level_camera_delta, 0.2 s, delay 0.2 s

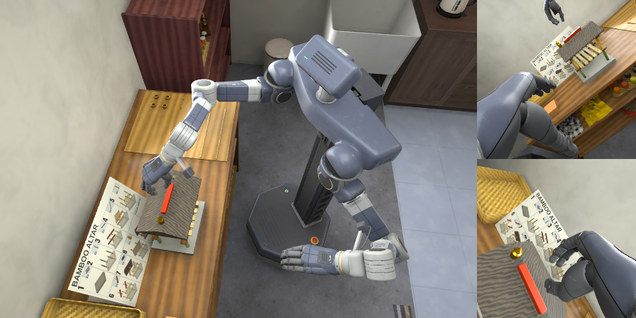R -268 978 495, -5 100 -3, -89 -6 -44, 27, tips 15 25 124, 24 68 125, 7 68 125, -10 40 66, -22 40 59. L 192 979 254, -23 97 6, 94 24 -25, 96, tips 15 12 123, 21 -106 124, 4 -106 125, -13 -107 122, -28 -104 102. Base. Camera 1374, 0 85 53, 100 0 0

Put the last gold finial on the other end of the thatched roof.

R509516601500490499499t500500500i500500500m500500500r500500500l500500500 L500500500500500500500 B500500500
